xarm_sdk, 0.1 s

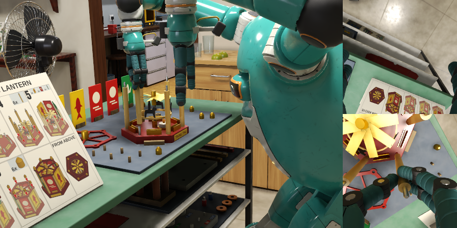R 449 -70 188, -3 6 -100, -41 91 7, 2, tips 0 -10 145, 12 5 146, -12 13 146. L 327 354 254, 0 1 -100, 11 99 1, 126, tips 0 75 145, 12 -74 147, -12 -74 147. Base. Camera 355 1257 445, 0 -97 -26, -100 1 -4
right.set_servo_cartesian([448.7, -70.3, 187.7, 176.1, -0.3, -155.5])
right.set_gripper_position(10)
right.move_thumb(0.0, -9.7, 144.8)
right.move_index(11.5, 5.1, 145.5)
right.move_middle(-11.5, 12.8, 146.5)
left.set_servo_cartesian([327.2, 354.2, 254.0, 179.6, 0.0, 174.0])
left.set_gripper_position(850)
left.move_thumb(0.0, 75.1, 145.4)
left.move_index(11.5, -74.0, 146.6)
left.move_middle(-11.5, -74.0, 146.6)
base.move(0.0, 0.0, 0.0)

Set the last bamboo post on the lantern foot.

right.set_servo_cartesian([449.6, -70.1, 180.7, 176.1, -0.3, -155.5])
right.set_gripper_position(0)
right.move_thumb(0.0, -2.5, 141.8)
right.move_index(11.5, 4.1, 145.5)
right.move_middle(-11.5, 3.0, 142.6)
left.set_servo_cartesian([327.2, 354.2, 253.9, 179.6, 0.0, 174.0])
base.move(-0.2, 0.0, 0.0)
